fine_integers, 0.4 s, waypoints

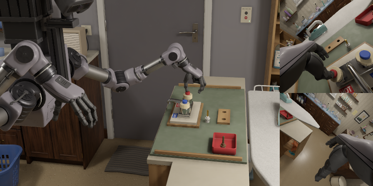R 306 -368 416, 0 0 -100, 100 0 0, 96, tips 15 -12 123, 26 105 124, 5 106 125, -16 106 122, -40 102 103. L 569 551 132, -3 0 -100, -100 2 3, 48, tips 16 -13 125, 23 -76 125, 5 -76 125, -11 -40 66, -27 -38 59. Base. Camera 728 -1313 927, -21 89 -40, 98 21 -4
30620,-36834,41601,-22209,-22218,-38,9600,1501,-1204,12307,2592,10541,12444,500,10633,12533,-1610,10617,12174,-3972,10201,10319,56854,55077,13172,21890,-22235,-420,4813,1570,-1276,12458,2309,-7587,12548,500,-7590,12521,-1127,-3971,6593,-2705,-3763,5939,0,0,0

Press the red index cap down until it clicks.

30468,-36989,41648,-22209,-22220,5,9600,1499,-1201,12307,2592,10539,12445,500,10631,12533,-1610,10615,12175,-3972,10200,10320,56307,52909,15172,22017,-22449,-60,3507,1527,-2340,12356,2296,-7046,12446,500,-7048,12418,-1149,-3973,6511,-2734,-3758,5880,10,7,0
